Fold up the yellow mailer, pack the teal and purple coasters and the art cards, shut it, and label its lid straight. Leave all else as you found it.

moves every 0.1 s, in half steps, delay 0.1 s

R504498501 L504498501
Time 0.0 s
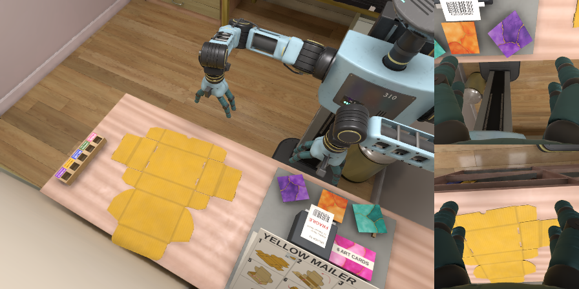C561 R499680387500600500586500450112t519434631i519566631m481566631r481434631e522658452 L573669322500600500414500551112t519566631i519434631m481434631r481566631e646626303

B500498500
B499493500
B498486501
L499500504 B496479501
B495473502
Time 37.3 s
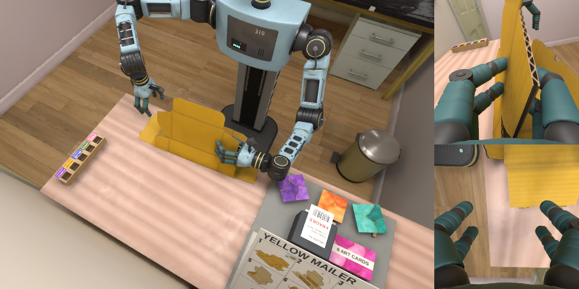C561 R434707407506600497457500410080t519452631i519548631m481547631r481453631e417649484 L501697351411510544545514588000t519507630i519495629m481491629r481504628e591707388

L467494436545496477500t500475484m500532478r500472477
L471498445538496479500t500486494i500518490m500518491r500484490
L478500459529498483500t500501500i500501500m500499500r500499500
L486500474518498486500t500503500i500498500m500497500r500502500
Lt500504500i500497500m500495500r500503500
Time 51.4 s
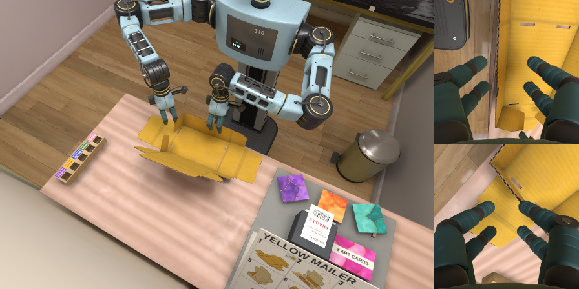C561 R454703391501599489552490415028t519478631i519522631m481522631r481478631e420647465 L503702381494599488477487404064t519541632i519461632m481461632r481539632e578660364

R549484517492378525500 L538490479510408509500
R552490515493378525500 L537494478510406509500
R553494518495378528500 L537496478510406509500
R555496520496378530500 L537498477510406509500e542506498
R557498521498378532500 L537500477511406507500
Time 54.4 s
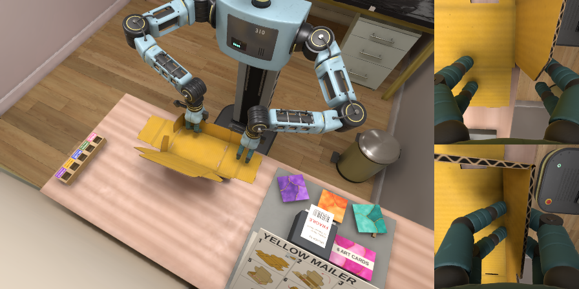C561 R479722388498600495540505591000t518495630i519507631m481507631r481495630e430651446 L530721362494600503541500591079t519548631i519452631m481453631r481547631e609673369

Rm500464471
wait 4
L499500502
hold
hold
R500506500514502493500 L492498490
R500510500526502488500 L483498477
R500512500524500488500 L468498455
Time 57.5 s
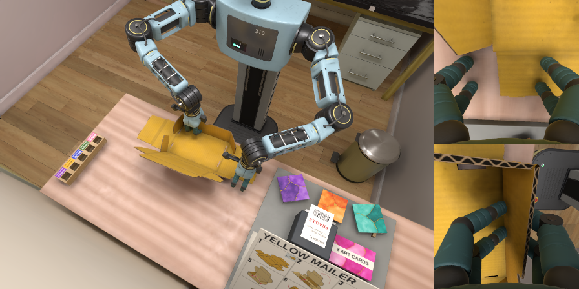C561 R479722388503600508540491591000t519494630i519507631m481507631r481495630e431653443 L522721334494600504541499591079t519548631i519452631m481453631r481548631e594672365

L485500564
L508500583
L512500590
L493500585
Rm500464471r500532477 L465500572
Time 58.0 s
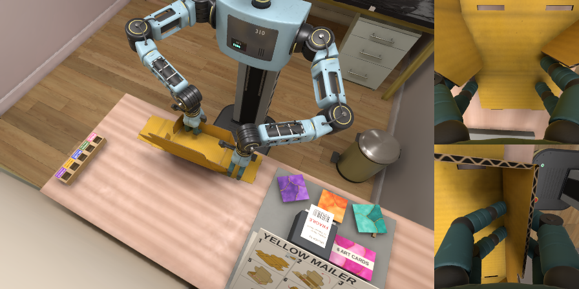C561 R479722388503600508540491591000t519494630i519507631m481507631r481494630e431653443 L521721348494600502541501591081t519548631i519451631m481453631r481548631e598673366

L438500554
L419500541
L413502533
L415502534i500501500
L428500531t501501500
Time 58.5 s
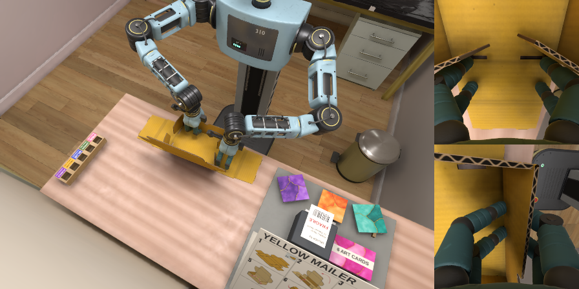C561 R479722388503600508540491591000t519495630i519507631m481507631r481495630e431653443 L507721357494600503541500591078t518547631i519453631m481453631r481548631e586675366

L448500524e450496503
L477498510e477494500
L502498501t500502499i500499500
L528498489
L549498480i500498500
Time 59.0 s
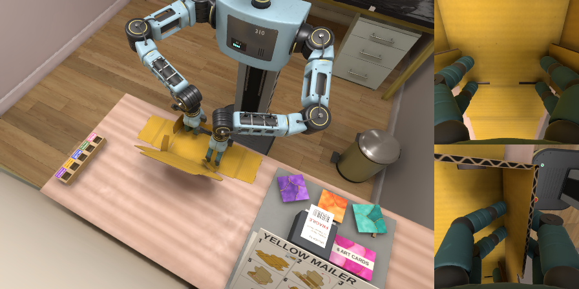C561 R479722388504600508540491591000t519494630i519507631m481507631r481494630e431653443 L502721359494600503541500591078t519548631i519453631m481453631r481548631e581674366

L567496472
L579496467t500501500
Ri500461468r500531478 L584496464
L588496465501500502500t500493501i500505500m500505500r500494500
L594494479507500512500t500487501i500511500m500511500r500488500
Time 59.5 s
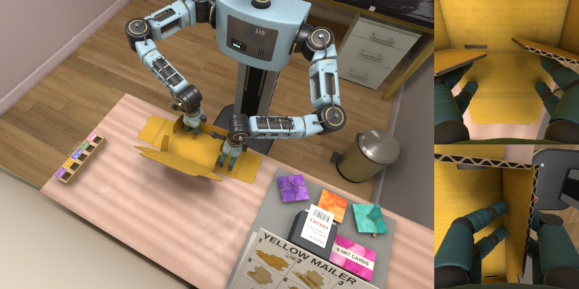C561 R479722388503600508540491591000t519494630i519507631m481507631r481494630e431653443 L517720353493600503541500591079t519547631i519453631m481453631r481547631e595674366

L601492493512500526500t500487500i500511500m500511500r500488500
L606490507516500535500t500490500i500511500m500511500r500489500e650486543
L609488512519500540500t500494499i500510499m500510499r500490499e655472557
L608488515520500542500t500483496i500527494m500526494r500473494e647464569
L606488515520500542500t500496499i500506499m500506499r500494499
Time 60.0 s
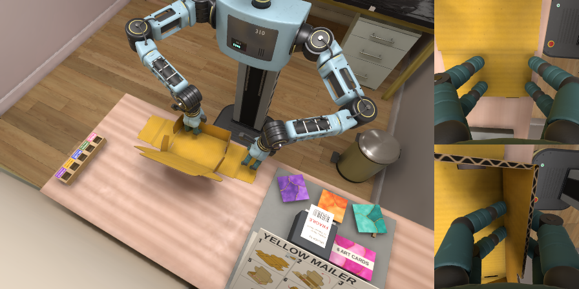C561 R479722388503600508540491591000t519494630i519507631m481507631r481494630e431653443 L537718353471595513541500591041t519529630i519472630m481472630r481527630e624671374

L604490514520500542500t500503501i500496501m500496501r500505501
L596490512519500540500m500489502
L578492510514500533500
L556492506510498523500
Lr500502500
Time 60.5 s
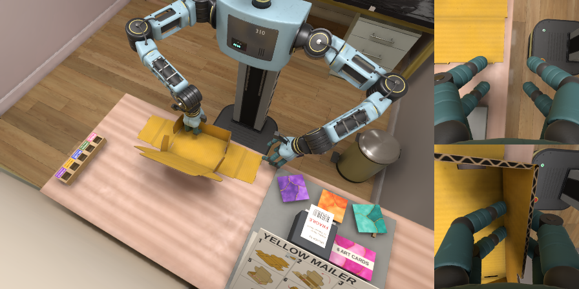C561 R479722388503600508540491591000t519494630i519507631m481507631r481494630e431653443 L554716355449583523541500591047t519532631i519469631m481469631r481531631e643660388

L514496502
L504500501501500502500
L501500502
hold
hold
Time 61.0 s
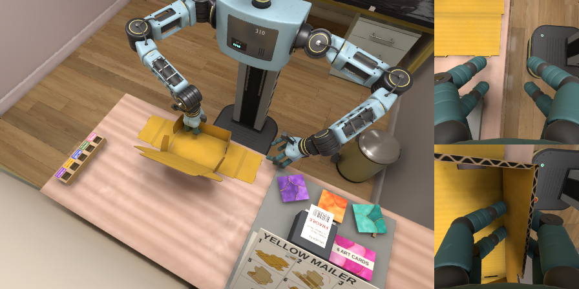C561 R479722388503600508540491591000t519494630i519507631m481507631r481494630e431653443 L556716355446581524541500591047t519532631i519468631m481468631r481532631e644658390

R499508504499500496500
R498506506498500493500
R497502505495500486500i500461467m500464470r500530479
R496498507492500482500
R494494507491500477500
R494490507490502477500
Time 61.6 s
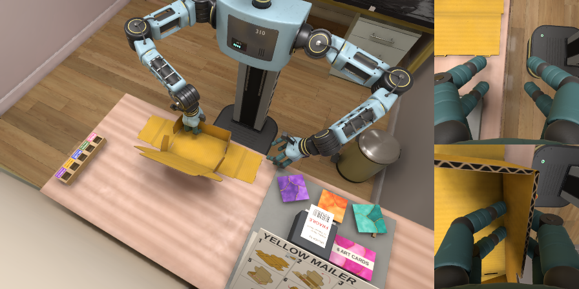C561 R479721388509599505539491591000t519494630i519506631m481507631r481494630e429654447 L556716355446581524541500591047t519532631i519468631m481468631r481532631e644658390

R494492507491502479500
R494494507492502482500 L497498503
Re489500518 L485498509
L473498516
R499502504 L463498523
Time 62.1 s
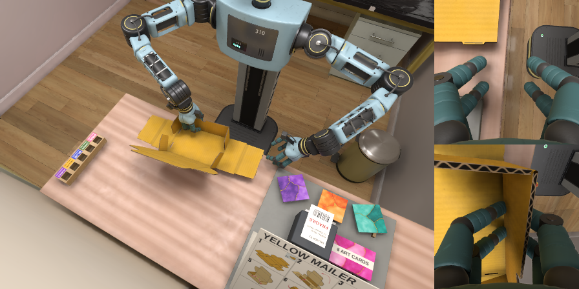C561 R478719388520598501539491592000t518494630i519506631m481507631r481494630e426654451 L555716356446581524541500591047t519532631i519468631m481468631r481532631e644659389

L459496524498500501500
L459480524492512508500
L460462521485524517500
L462458519479536524500
L465466516475542525500
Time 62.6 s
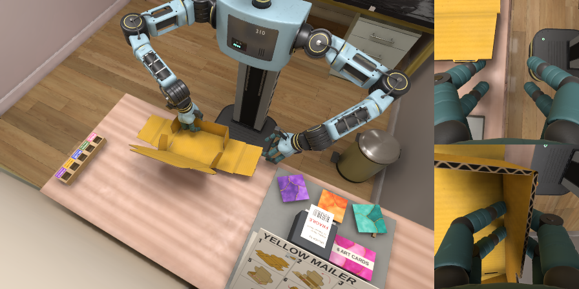C561 R478719388520598501539491592000t519494630i519506631m481507631r481494630e426654452 L548712359444579523546507589049t519532631i519467631m481468631r481532631e643660388

R504502501500500500500 L468474510473544526500
R504506499503500505500 L469480507471544525500i500502500
R506512500504500509500 L471480501471542525500
R506514500505500512500 L471480499471542525500
R506514500505502514500 L472480497469540525500
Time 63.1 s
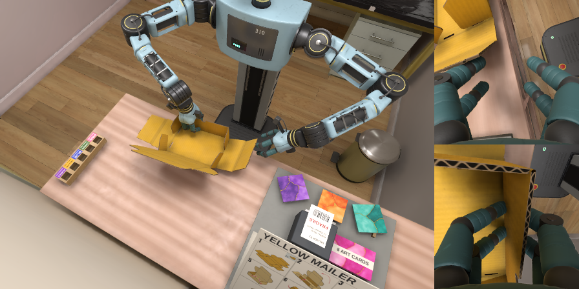C561 R478720388516599503539491592000t519494630i519506631m481507631r481494630e427653449 L542707361437573526566531569048t519532631i519468631m481468631r481532631e641662386

R506514500507502514500 L472482497469540525500i500501500
R506516500507500514500 L469482498467540524500
R506514500507500514500 L466482497467538524500
R504512501 L463484499465538524500i500499500
L463484499465538524500i500498500
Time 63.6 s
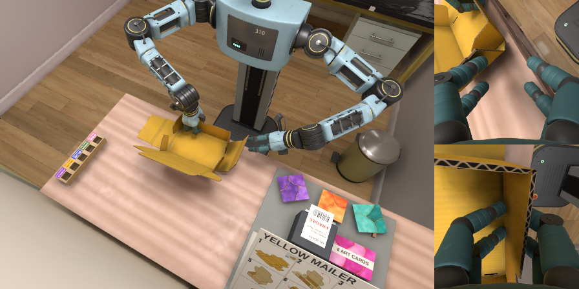C561 R479722388505600508540491591000t519494630i519506631m481507631r481494630e431652443 L536704360433568529573555539045t519532631i519470631m481468631r481532631e637666383

R501510502499500502500 L463486499465538524500
L463486499465536522500t500505500i500492501m500495500r500505500e474516481
L461488500467532523500i500490501
L460490502470528521500i500490500
L460492502472526520500t500502500i500492500
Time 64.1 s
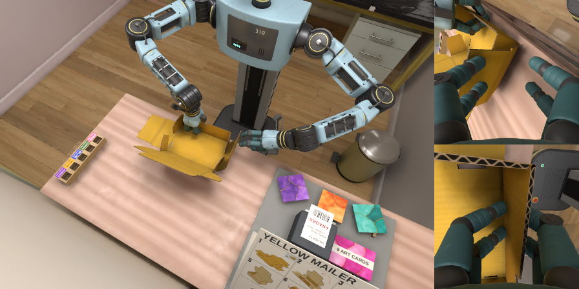C561 R479722388503600508540492591000t519494630i519506631m481506631r481494630e431652443 L528701360430564530569572506055t519536631i519465631m481465631r481536631e633670380

L460492504474526520500
L460492504474524520500
L457494507476524521500
L442502516481518516500i500498500
L427512527i500499500
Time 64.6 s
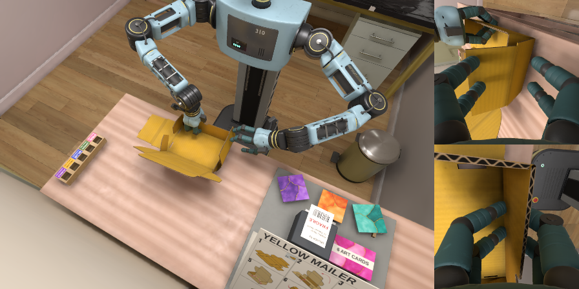C561 R479722388503600508540492591000t519494630i519506631m481506631r481494630e431652443 L520700360427560532557580481061t519537631i519460631m481464631r481537631e627675378

L424520532488504491500i500501500
L432522530483502469500
L450522524477500446500i500503499
R502508501i500461467m500464471r500530480 L465518516471500437500
R498504499496500501500 L479512509476498448500i500503500
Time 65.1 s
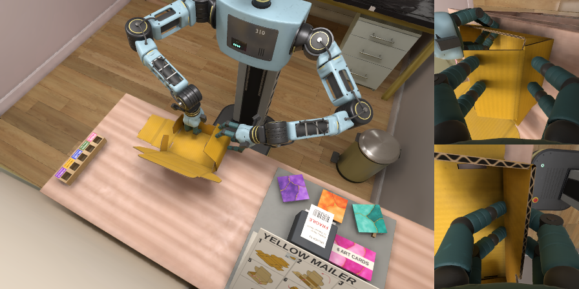C561 R479722388503600508540492591000t519494630i519506631m481506631r481494630e431652443 L507704366438573528567568471060t519537631i519461631m481464631r481537631e612676370

R496500499491498504500t500519490i500468477m500471480r500524486
R496498499486498505500t500507497i500488494m500489495r500508496 Lm500499501
R498496499486498505500t500499500i500501500m500501500r500499500
R499488502486500505500t500497500i500503500m500503500r500497500 Lm500499501
R500474506486500507500t500495500i500504500m500504500r500495500
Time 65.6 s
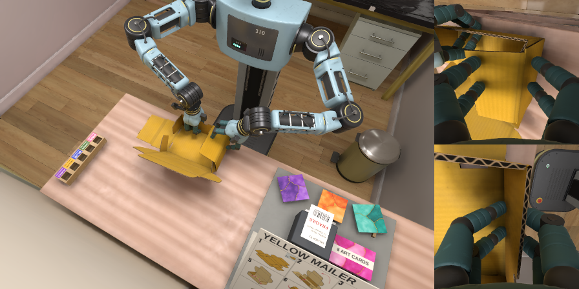C561 R478721388501600501540498592000t519493630i519509632m481509631r481492631e430651445 L506705366451585521578553466059t519537631i519462631m481463631r481537631e606674368

R503450511482500508500t500482500i500517499m500517499r500482500 Li500502500
R506426516479500509500t500480500i500520499m500520499r500480500e488458522
R508410518482500508500t500485500i500516499m500516499e490452522
R502404515486506505500t500497501i500504500m500504500r500496500e493454521 Li500502500m500501500
R478414505494540498500r500500501e493466521
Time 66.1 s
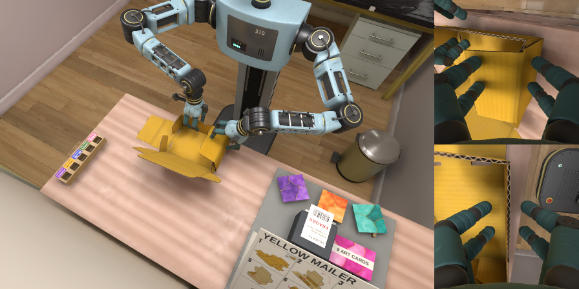C561 R479709389496599489540512591039t519472630i519528631m481528631r481473631e428644449 L506705366452585521578553466058t519537631i519462631m481462631r481537631e606674368

R448432493501580490500t500502500i500498500r500501500e490478524
R427454479504612485500m500499500e490484522
R417472470506626483500 Li500502500
R415484460508632486500 Lm500502500
R417492454507632487500
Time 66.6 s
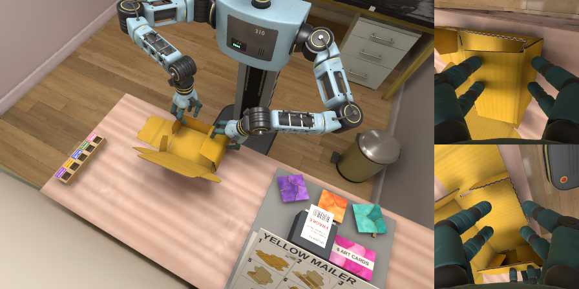C561 R468698386497600492585507552035t519475631i519526631m481526631r481474631e426641453 L506705366452585521578553466058t519537631i519463631m481462631r481537631e606674368

R425498446509630490500
R436500442508624494500e521500466
R453502449507600496500
R469502459504574499500
R484500475502544501500
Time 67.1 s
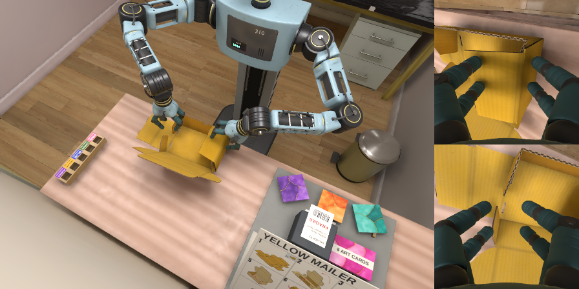C561 R455698376500600500596500473035t519475631i519526631m481526631r481474631e429641448 L506705366452585521578553466058t519537631i519463631m481462631r481537631e606674368

R493500488
hold
Lm500502499
hold
hold
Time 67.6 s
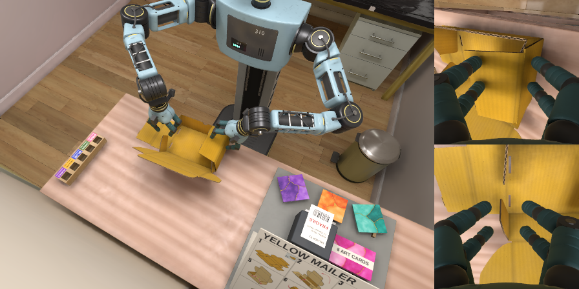C561 R453698373500600500592500460035t519475631i519526631m481526631r481474631e430642446 L506705366452585521578553466058t519537631i519463631m481464631r481537631e606674368

R490506483505500497500
R481512468509502496500 Lm500499501
R483524469509502496500 Li500502501
R492530482
R500536492
